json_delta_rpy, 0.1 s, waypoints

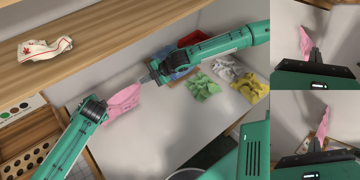R 595 -2 249, 46 56 -69, -82 -4 -57, 1. L 589 233 250, 57 -18 -80, 82 4 58, 2. Base. Camera 134 279 938, 52 -26 -81, -53 -84 -7

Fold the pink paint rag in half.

{"right": {"position": {"x": -37.6, "y": -2.1, "z": -29.6}, "rotation": {"roll": -0.5, "pitch": 2.4, "yaw": -0.9}, "grip": 0.00}, "left": {"position": {"x": -38.1, "y": 1.3, "z": -27.6}, "rotation": {"roll": -0.4, "pitch": 2.3, "yaw": -0.1}, "grip": 0.00}, "base": {"forward": 0.1, "left": 0.1, "turn_left": 0.0}}
